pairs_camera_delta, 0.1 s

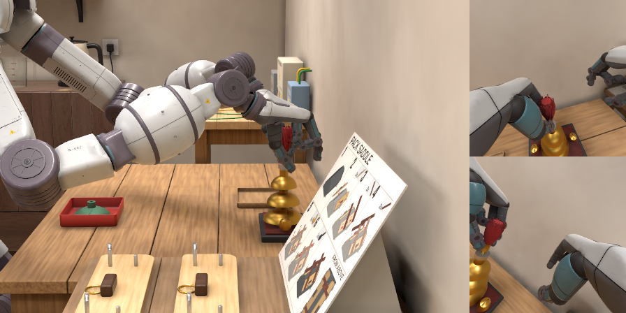R 157 6 1659, 33 90 28, 91 -38 14, 28, tips 21 25 153, 22 92 155, 8 54 93. L 125 -16 1827, 3 98 -20, -100 2 -6, 0, tips 22 -44 152, 24 -74 154, 9 -56 78. Base. Camera 590, 0 -98 -22

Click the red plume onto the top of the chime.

R: position x=+0 y=+0 z=+0 grip=+1 thumb thumb_x=+0 thumb_y=-1 thumb_z=+0 index index_x=+0 index_y=+0 index_z=+0 middle middle_x=+0 middle_y=+0 middle_z=-1 | L: position x=+0 y=+7 z=+2 grip=-1 thumb thumb_x=+3 thumb_y=-20 thumb_z=-7 index index_x=+3 index_y=+19 index_z=-7 middle middle_x=+0 middle_y=+0 middle_z=+0 | base forward=+0 left=+0 turn_left=+0.0
